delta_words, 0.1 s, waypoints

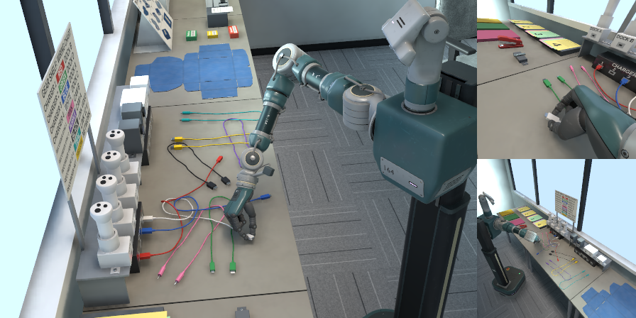R -29 1143 1260, 28 89 -36, -79 0 -62, 3, tips 16 32 124, 16 57 125, 7 45 63, -10 43 56, -22 42 51. Base. Camera 1168, -3 57 82, 100 5 0

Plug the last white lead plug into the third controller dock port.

R right 3 down 9 near 1 ccw 1 close 3t501508498i501491497m500500501r500500500l500500500 B500500500
